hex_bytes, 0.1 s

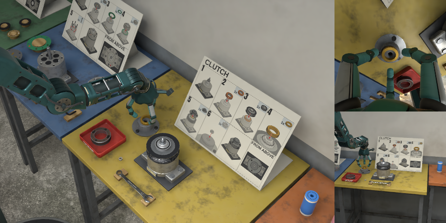R -80 1289 1220, 0 100 0, -53 0 -85, 62, tips 0 -39 153, 34 20 152, -34 19 152. Camera 2177, 0 72 69, 100 0 0

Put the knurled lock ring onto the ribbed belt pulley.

800800800800800800940800800800800800800800800800
